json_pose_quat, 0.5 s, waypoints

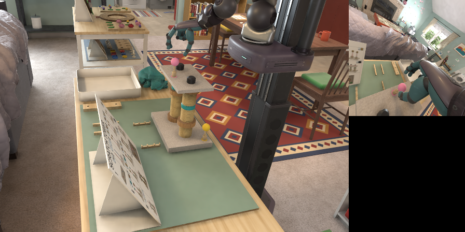R 422 32 420, 16 -15 -98, 70 -68 22, 53, tips 15 13 124, 24 81 126, 6 81 125, -10 40 63, -22 40 56. Base. Camera 795 1062 773, -30 -81 -51, -95 31 8
{"arm": {"position": [0.422, 0.032, 0.420], "rotation": [0.101, 0.917, 0.384, 0.043], "gripper": 0.053, "thumb": [0.015, 0.013, 0.124], "index": [0.024, 0.081, 0.126], "middle": [0.006, 0.081, 0.125], "ring": [-0.010, 0.040, 0.063], "little": [-0.022, 0.040, 0.056]}, "base": [0.000, 0.000, 0.000]}

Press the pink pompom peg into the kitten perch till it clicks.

{"arm": {"position": [0.428, 0.072, 0.443], "rotation": [0.101, 0.917, 0.384, 0.041], "gripper": 0.060, "thumb": [0.015, 0.009, 0.124], "index": [0.024, 0.085, 0.126], "middle": [0.006, 0.085, 0.125], "ring": [-0.010, 0.040, 0.066], "little": [-0.021, 0.039, 0.059]}}
